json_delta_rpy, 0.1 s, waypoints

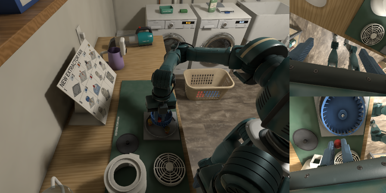R 441 -200 138, 1 1 -100, -100 8 -1, 17. L 449 172 261, 0 0 -100, 0 -100 0, 110. Base. Camera 605 225 709, -17 -69 -70, -97 25 -2

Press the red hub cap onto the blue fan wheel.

{"right": {"position": {"x": -21.4, "y": -37.7, "z": -3.0}, "rotation": {"roll": -0.1, "pitch": 0.3, "yaw": 0.0}, "grip": 0.09}, "left": {"position": {"x": -0.1, "y": -0.2, "z": 0.1}}, "base": {"forward": -0.1, "left": 0.0, "turn_left": 0.0}}
